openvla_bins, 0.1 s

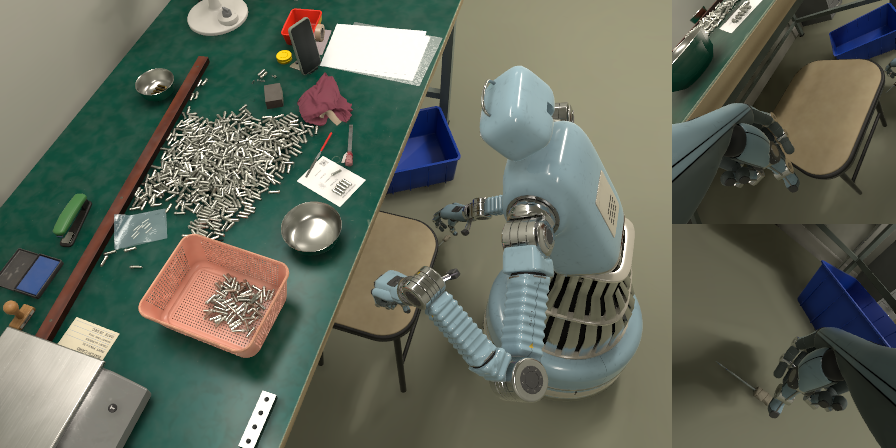R 431 21 2292, 26 67 69, -69 -38 62, 37, tips 16 62 127, 26 116 128, 7 116 127, -9 63 72, -21 61 63. L 156 195 1480, 29 73 62, 57 39 -72, 34, tips 16 -64 127, 26 -115 127, 7 -114 127, -9 -63 72, -20 -61 62. Camera 1996, -10 -57 -81

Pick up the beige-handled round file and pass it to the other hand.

127 130 131 128 128 128 74 128 124 129 128 131 129 128 131 129 128 128 129 128 128 130 128 128 128 128 128 128 79 128 128 128 128 128 128 128 128 128 128 128 128 128 128 128
